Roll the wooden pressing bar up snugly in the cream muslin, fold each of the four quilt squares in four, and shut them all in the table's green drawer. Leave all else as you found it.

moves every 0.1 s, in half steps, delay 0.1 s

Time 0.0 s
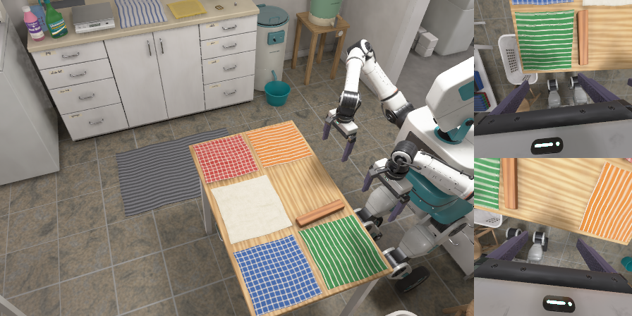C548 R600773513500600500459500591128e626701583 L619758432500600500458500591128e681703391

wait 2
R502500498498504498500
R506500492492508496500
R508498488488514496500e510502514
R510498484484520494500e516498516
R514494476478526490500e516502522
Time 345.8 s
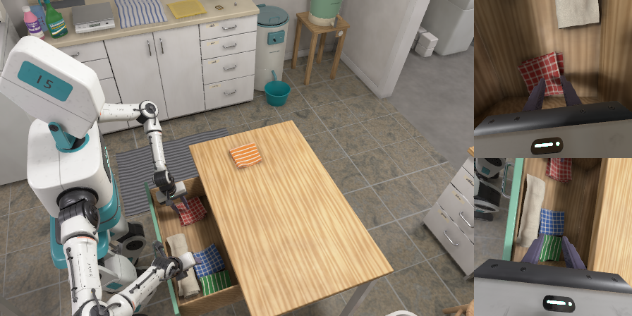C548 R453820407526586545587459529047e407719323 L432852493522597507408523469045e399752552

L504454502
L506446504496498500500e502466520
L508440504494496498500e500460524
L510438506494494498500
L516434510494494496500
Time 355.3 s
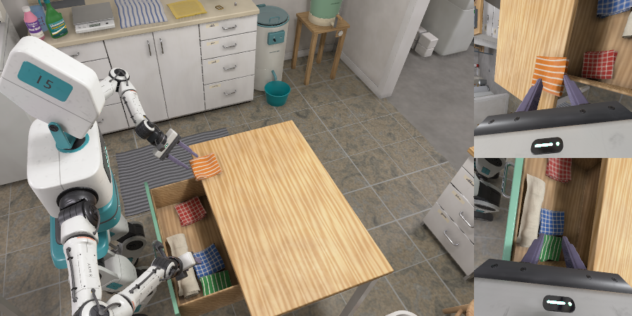C548 R453820407526586545587459529047e407719323 L446799519566575504438558448056e368734582

L486506492526506490500
L486510494526504488500
L486512494526504488500e534526476
L488514492526504490500
L492516494524504492500
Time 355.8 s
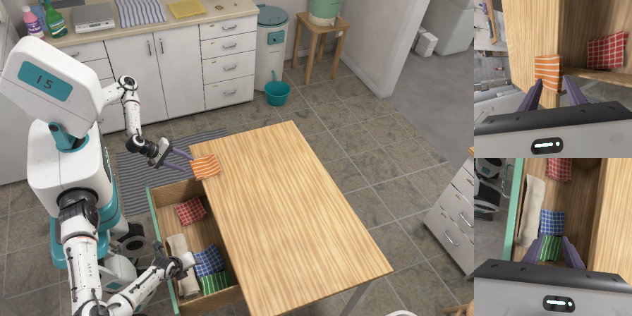C548 R453820407526586545587459529047e407719323 L442801517574565519443575467056e377741576

L494520496520502494500
L498520498516502494500
L502524498514504496500
L506524500512504498500
L504516500
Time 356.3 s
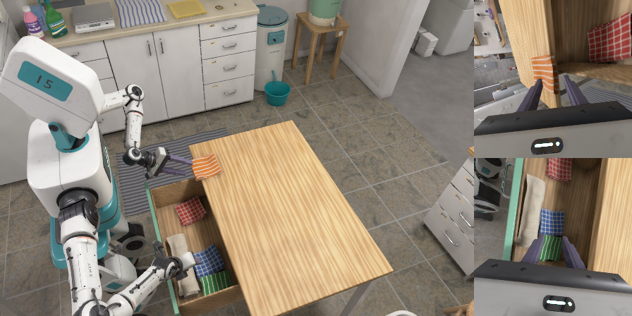C548 R453820407525586545587459529047e407719323 L442807516578558526446582481056e382748571

L500506500502500500500
hold
hold
L508504504
L518508506
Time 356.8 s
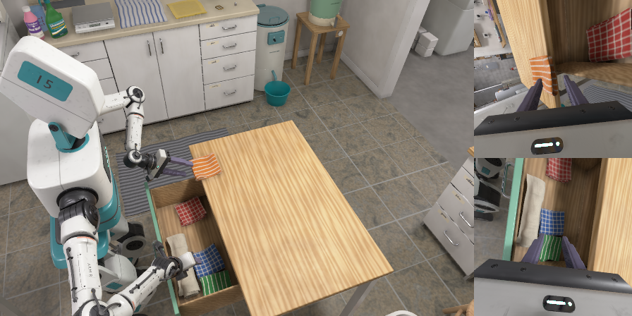C548 R453820407526586545587459529047e407719323 L443808516578557526446582482056e382748570

L522508506
L522508506
L522510506
L522510508e506494498
L520508506e506494498
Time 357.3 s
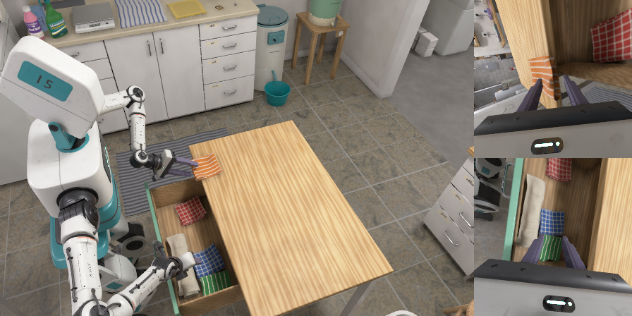C548 R453820407526586545587459529047e407719323 L449811518578557526446582482056e383747570

L516508504e504496498
hold
hold
hold
L500500502500500500488
hold
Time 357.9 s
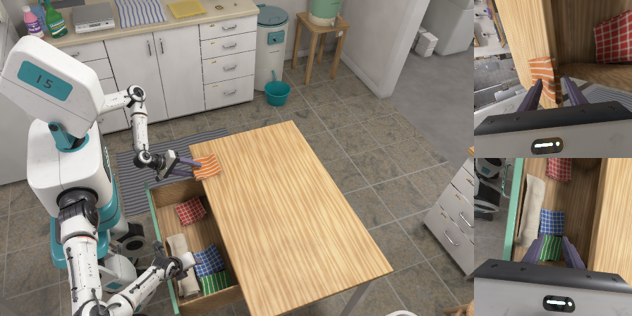C548 R453820407526586545587459529047e407719323 L451812519578557526446582481056e383747570

L500500500
hold
hold
hold
L500500500500500500489
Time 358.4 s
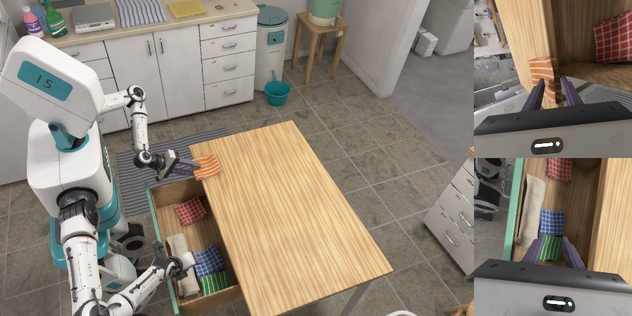C548 R453820407525586545587459529047e407719323 L451812519578557526446582481044e383747570

hold
hold
hold
L500500500500500500489
hold
hold
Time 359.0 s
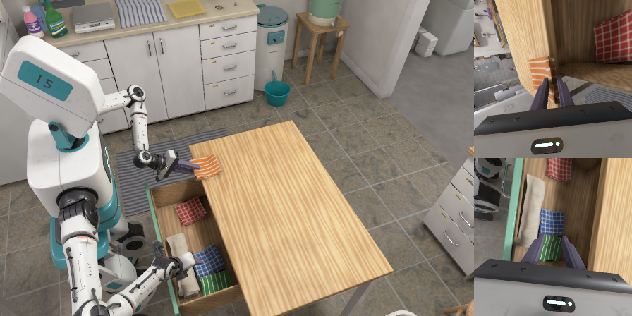C548 R453820407526586545587459529047e407719323 L451812519578557526446582481022e383747570

hold
L500500500500500500490
hold
L500500500500500500497
hold
L500500500500500500495
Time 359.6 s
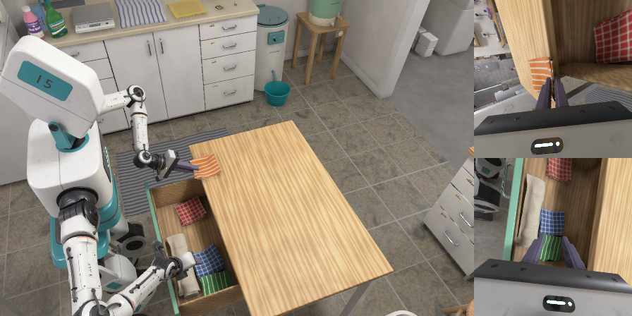C548 R453820407526586545587459529047e407719323 L451812519578557526446582481009e383747570

hold
hold
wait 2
L500502500500500500490
hold
hold
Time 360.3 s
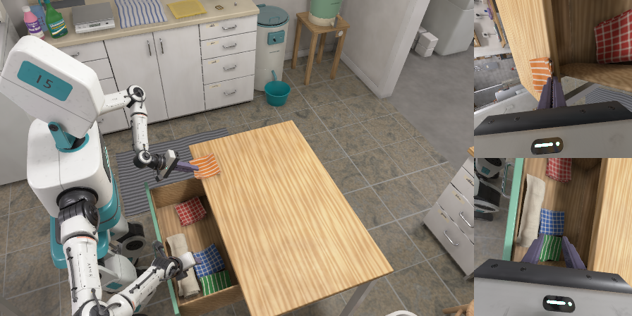C548 R453820407526586545587459529047e407719323 L451812519578557526446582482003e383747570

L492488494498500508500
L484472490496500514500
L482462486494500518500
L480462480492500518500
L478460468492500520500
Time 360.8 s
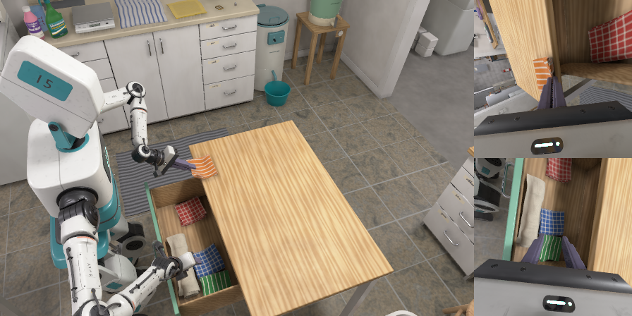C548 R453820407526586545587459529047e407719323 L447805516570567523437574478003e384742571

L476460458494500522500
L476464446494500522500e546478470
L478472440494500522500e552482460
L484484438494500518500
L488494438494500512500
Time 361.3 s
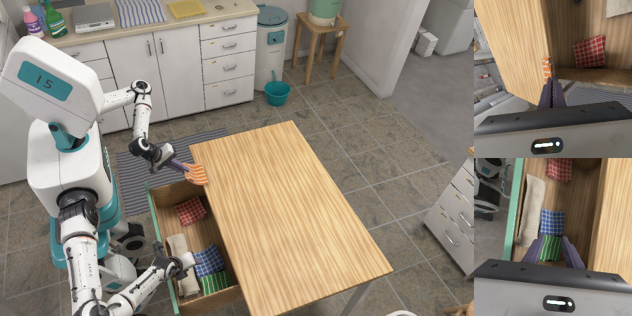C548 R453820407525586545587459529047e407719323 L441796501556581519424559474003e395737563

L488502434496500510500
L490508432498500508500
L494512430498500508500
L498512434496500506500
L504514438
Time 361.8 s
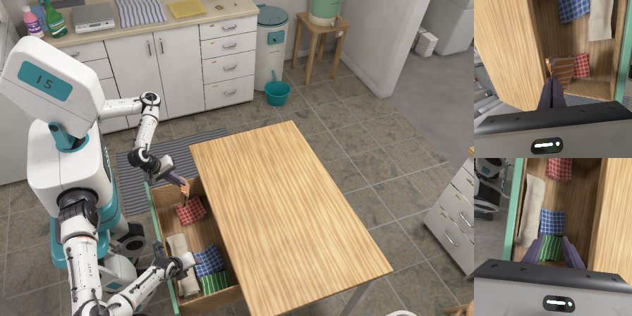C548 R453820407526586545587459529047e407719323 L439798483550585517419552473003e406742547

L510518444
L516528448
L518540452500500496500
L522548456502500492500e510520452
L522554460504502492500e508518454
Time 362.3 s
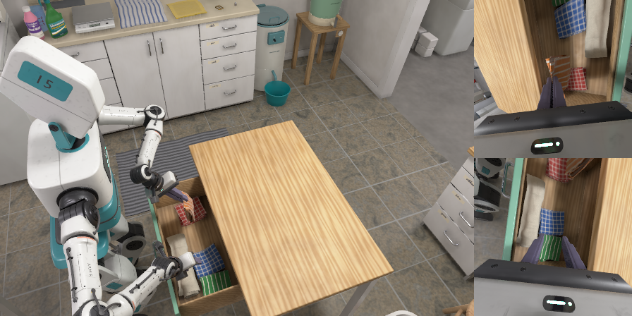C548 R453820407526586545587459529047e407719323 L444807469552584518421555473003e411747532

L522554470504502490500
L524552480502500486500
L530548492504500482500
L540546500506500478500
L548544504508502476500
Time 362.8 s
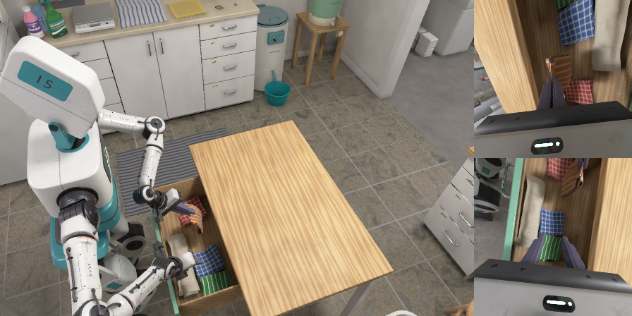C548 R453820407526586545587459529047e407719323 L452821465563575522430567476003e410754523

L550536508508502474500
L546526512508500476500
L542518512506500480500
L542514514506500484500e500504488
L542512516506500484500e500502488
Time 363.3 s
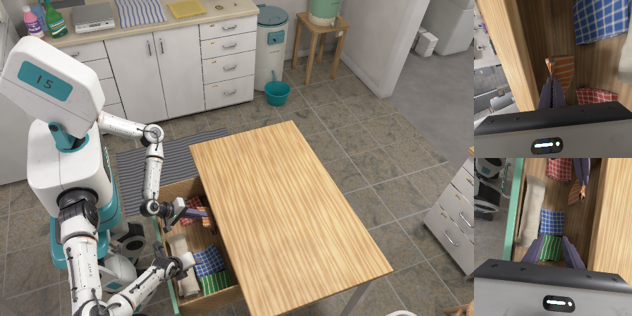C548 R453820407526586545587459529047e407719323 L464829468577558526445581481003e409758518

L540508514504500484500e498504490
L536508512504500486500
L532506510504502488500
L524504508502502490500e492514498
L512502504e494512500
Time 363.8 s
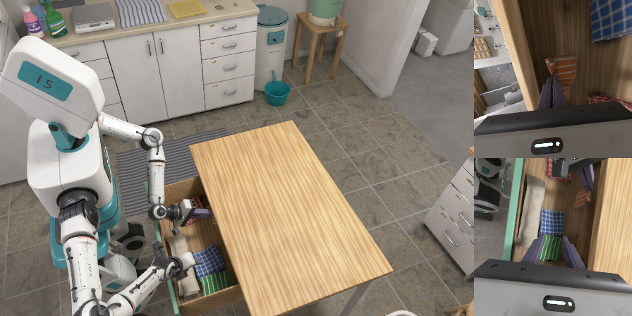C548 R453820407526586545587459529047e407719323 L474830471583547528455588485003e408760516

L504500502
hold
hold
hold
hold
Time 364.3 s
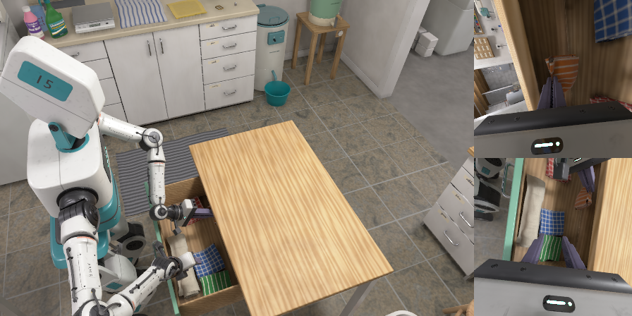C548 R453820407525586545587459529047e407719323 L474830471584547528455588485003e407760516

hold
hold
hold
hold
L498512500500500504500
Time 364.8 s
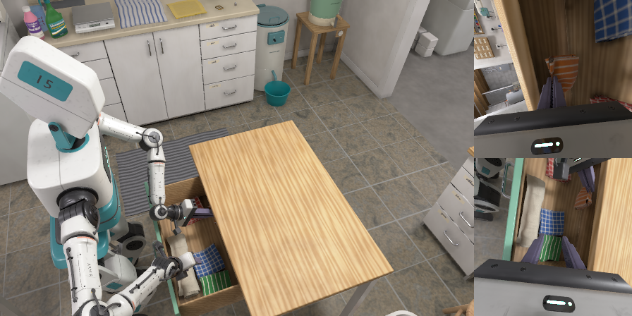C548 R453820407526586545587459529047e407719323 L474830471584547528455588485003e407760516

L496522498498500510500
L494524498494500516500
L490520498494500518500
L480516494494500518500
L468514488494500518500
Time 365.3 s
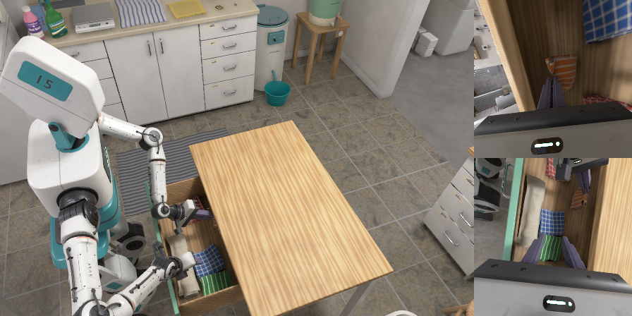C548 R453820407526586545587459529047e407719323 L472836471576559526444581481003e407760518

L462512486494500520500
L462512488492500522500
L464516488492500522500
L466518488492500522500
L466522488492500524500
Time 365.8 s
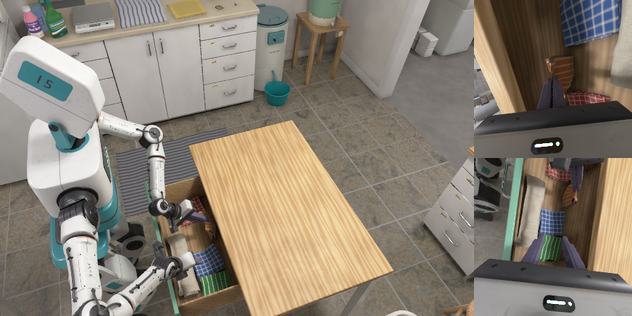C548 R453820407526586545587459529047e407719323 L462840467563575521429567476003e407761521

L468524488492500524500e500498504
L468526490492500524500e500500502
L470526490492500522500e498502504
L472530492492500522500
L474530490492500522500
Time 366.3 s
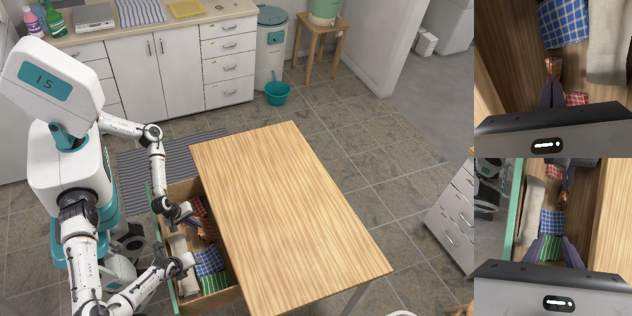C548 R453820407526586545587459529047e407719323 L453847464545588515417548472003e406761522

L478532492494500520500
L480532494494500518500
L484530494494500516500
L488530496496500514500
L490526496496500512500
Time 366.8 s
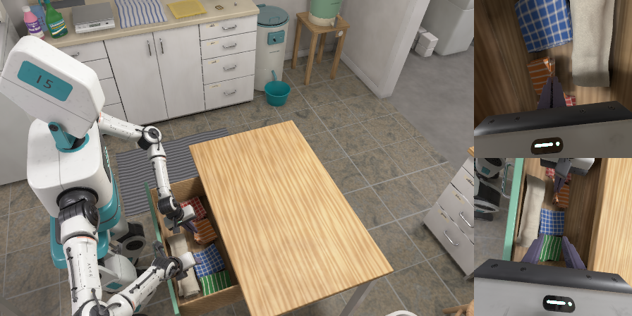C548 R453820407526586545587459529047e407719323 L448856462530595510410532470003e404764521

L492520496496500508500
L494512498498500504500
L498504500
hold
hold
L502502500500500500513
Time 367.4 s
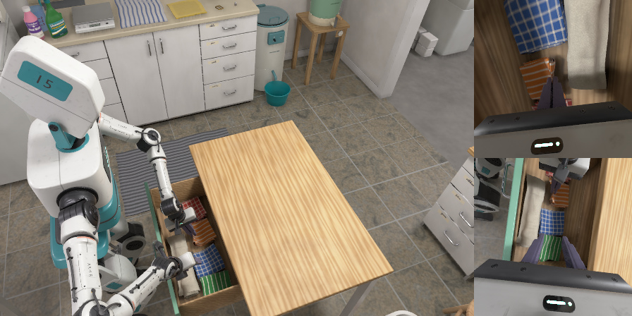C548 R453820407526586545587459529047e407719323 L447858462526596509409528469003e404765521

L502506500500500500535
hold
hold
hold
hold
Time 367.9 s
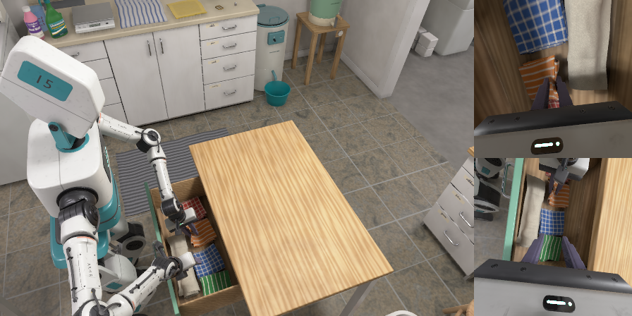C548 R453820407526586545587459529047e407719323 L447859462527596509409528469038e403765520

hold
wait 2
L496490500
L494480500500500502500
L494474498
L494470496498500502509
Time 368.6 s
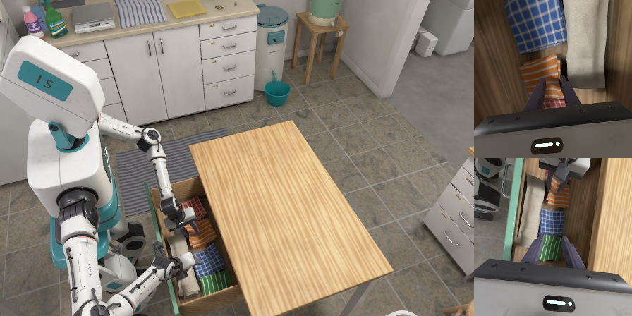C548 R453820407526586545587459529047e407719323 L446856462526596509409527469038e404764522

L496466494494500502500
L502464492490502502526
L510466484480506500500
L512472478472508498528e496488546
L516482474468506496500
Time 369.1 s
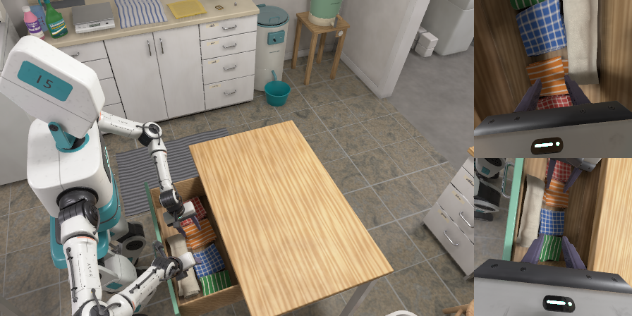C548 R453820407525586545587459529047e407719323 L447847459525597497408523469074e404761530

L518492470468506494514
L518496466468508494500
L520496468468506494508
L518498474472504496500
L514498480480504496500
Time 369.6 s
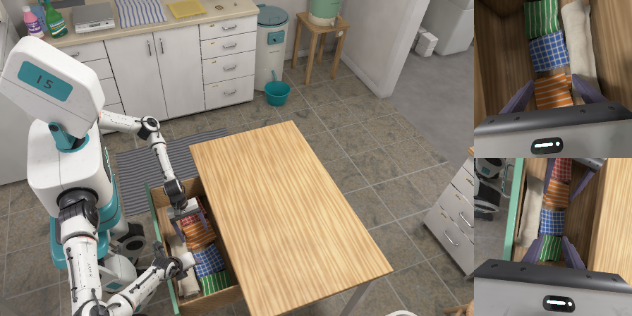C548 R453820407526586545587459529047e407719323 L452845451529590467407518468100e400764538

L506500488488502496500
L502500496
hold
hold
R488492502508498494495 L498486506502500502500
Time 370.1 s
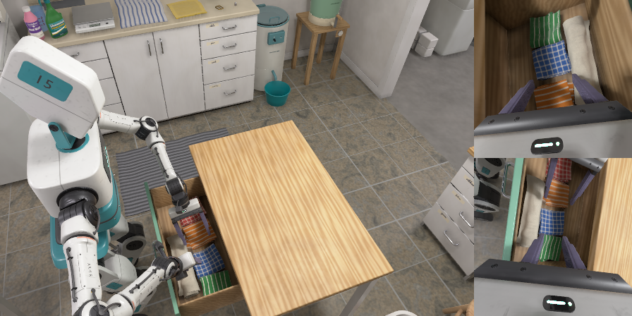C548 R453820407526586545587459529047e407719323 L453845449530587460407518468100e398765539

R476480506518494486490 L496472510504500502500
R472476506518492484500 L494468510504500500500
R474480506516492488500 L494474508504500502500
R476482506516494488500 L496474508504500502500
R474484504514494488494 L496476508
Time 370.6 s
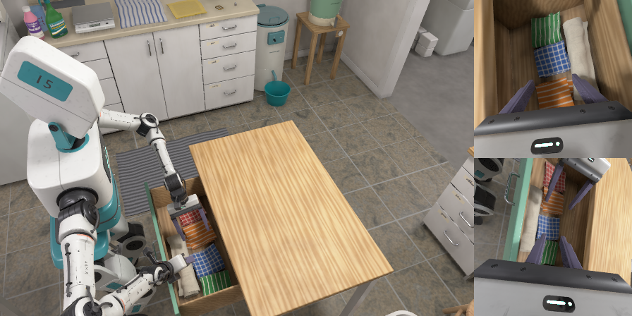C548 R448815409532576557580446527037e401712322 L452838451529588463407518468100e400761541

R474486504512494490500 L494478510502500500500
R476492504510494492500 L496478510504498502500
R478494504510494492500 L496478508
R478494504510494490494 L496478508502500502500
R468496506512494488500 L494470516504500502500
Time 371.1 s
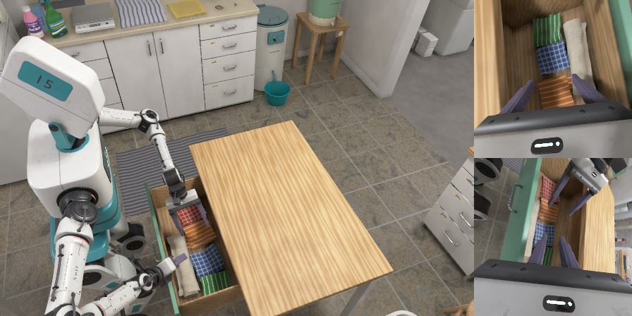C548 R441812410535566567573436525025e387716319 L451832453528589466407517468100e400758544

R452496508514492484500 L490460524506500502500e508468520
R446496510516490484494e434524500 L486458526506498502500
R456496510512492488500e482502500 L488466524506498502500
R470498506508494492500e516486498 L492476520506500502500
R474500502506496492500e540480500 L492480518504500502500
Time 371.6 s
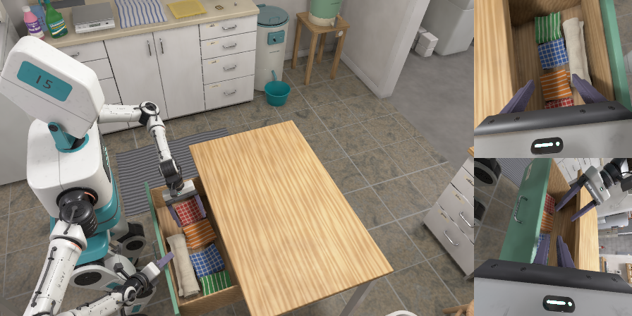C548 R430811412538553576563425521019e376720318 L448822459528591470407518468100e401750549

R476500500504496492500e542480500 L492478518504500502500
R478502502504498492500e538490500 L490478518
R468498506506496490494e552494504 L488468528504498502500
R454498510508494484500 L480452542508498504500
R450504514508496482490 L478442552512498504500
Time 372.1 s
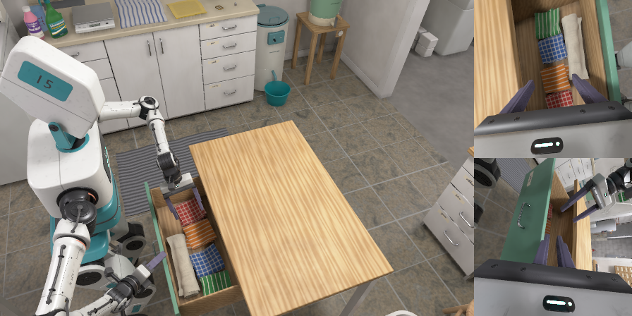C548 R422810413540545580555419518016e390717319 L445815466526593474407517468100e400744554

R458516518506498484500 L476444554512498504500
R468528520504500486493 L476446556512498504500
R472542520504500486500e578590538 L476448556512498504500
R476550522504500488500e550594538 L478452554512498504500
R480550524502500492500e522584532 L480458550510498506500
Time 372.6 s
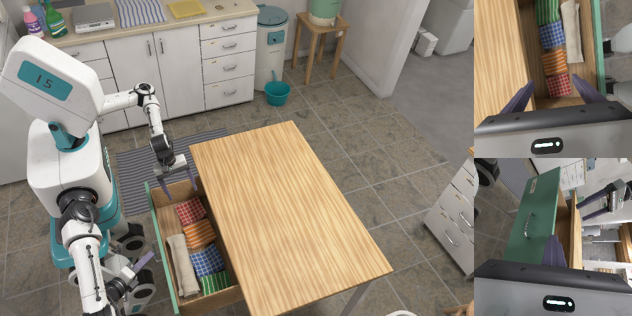C548 R412818418544534583543411514000e412738328 L439800481524596485407518468100e397734563

R490550526502500494500e508572528 L484464544508498504500
R500552528500500496500e498562524 L486470540506500502500
R506548526500502498500e492550518 L488476534506500502500
R508542524500502498500e490540514 L490482528
R508530516e492526510 L494488518504500502500
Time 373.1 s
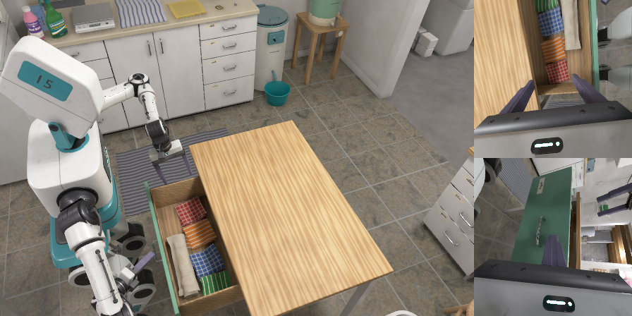C548 R411831425547531583538408512000e412754334 L434791492522597491407518468100e392728568

R504514508 L498494508
hold
L500500500
hold
R506500502
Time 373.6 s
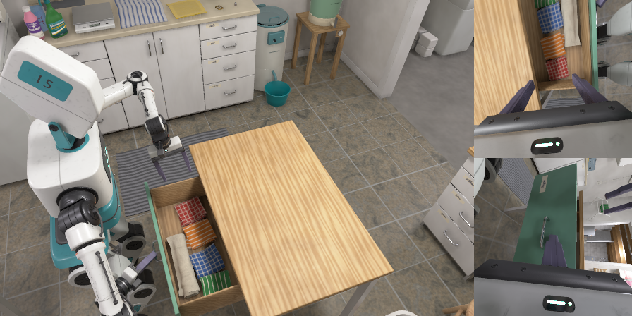C548 R412834427547531583538408512000e412755335 L434790493521598492407518469100e392727568

R514500504
R522500506
R524500508
R528500510
R540500514
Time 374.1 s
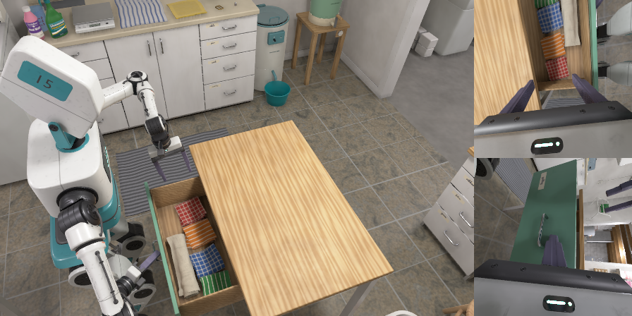C548 R415834428546531583539409513000e413754334 L434790493521598493407518469100e392727568

R554500518
R560500520500502498500
R564500522
R568500522
R572500524
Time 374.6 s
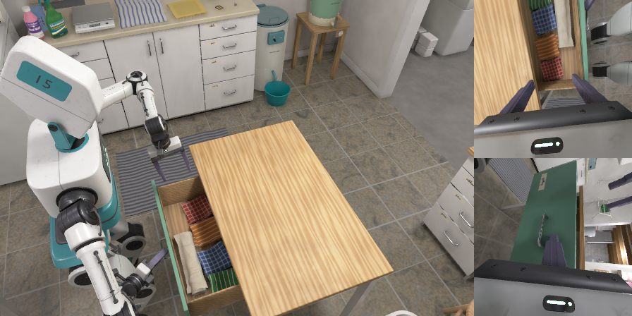C548 R426834431546531583539409513000e415753335 L434790493521597493407518469100e392727568

R574500524e524498514
R576500524
R576500524
R578500526
R578500526
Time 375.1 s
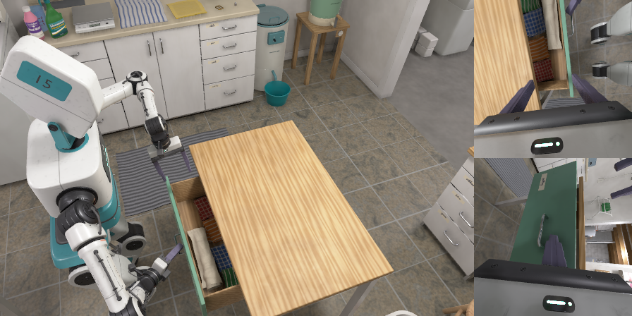C548 R441834436546531583538409513000e420752338 L434790493521597493407518469100e392727568

R578500526
R576500524
R576500524
R574500524e528504524
R572500522
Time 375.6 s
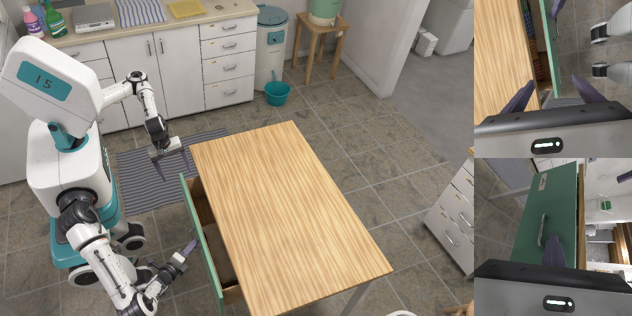C548 R457834442546531583538409513000e425752342 L434790493521597493407518469100e392727568

R570500522
R566500520
R560500518
R556500516
R552500516
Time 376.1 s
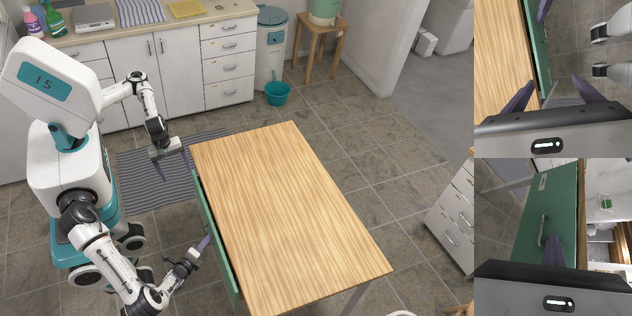C548 R470834446546531584538409513000e430753347 L434790493521597493407518469100e392727568

R548500514
R542500512
R540500510
R538500510
R536500510
